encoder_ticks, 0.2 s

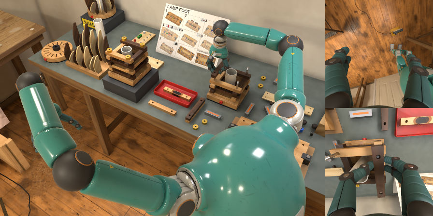R joints 101 75 -83 85 104 -89 8, 518 -343 180, -1 0 -100, 92 39 -1, 18, tips 0 -18 145, 12 17 147, -12 18 146. L joints -6 137 19 77 135 -95 93, 401 457 358, 0 -1 -100, 0 -100 1, 126, tips 0 75 145, 12 -74 147, -12 -74 147. Torso joints 472. Base. Camera -316 449 1112, 60 -34 -73, -53 -84 -5
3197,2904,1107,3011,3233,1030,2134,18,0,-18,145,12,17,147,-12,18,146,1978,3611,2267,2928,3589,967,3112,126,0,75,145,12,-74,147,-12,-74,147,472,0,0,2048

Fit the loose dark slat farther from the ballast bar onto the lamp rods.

3195,2905,1107,3013,3232,1032,2134,4,0,1,136,12,1,141,-12,3,140,1978,3611,2267,2929,3589,967,3112,126,0,75,145,12,-74,147,-12,-74,147,472,0,0,2048
